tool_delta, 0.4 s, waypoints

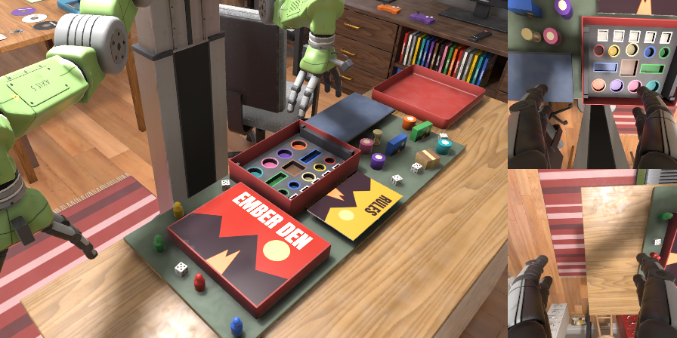R -318 526 405, 1 100 -2, 72 1 69, 126, tips 18 -74 147, 18 74 147, -18 74 147, -18 -74 147. L 158 572 983, 0 100 0, -71 0 -70, 126, tips 18 74 147, 18 -74 147, -18 -74 147, -18 74 147. Base. Camera 1546, 0 63 78, 100 0 0

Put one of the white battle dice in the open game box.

R501499511500499501500 L500501511500500500500 B500500500
